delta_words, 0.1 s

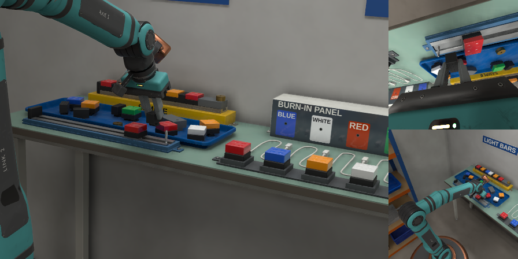R -85 364 1481, 22 88 42, -89 0 45, 23. Camera 453, 1 26 97, 100 -5 0

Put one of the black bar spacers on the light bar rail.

R down 5 close 23
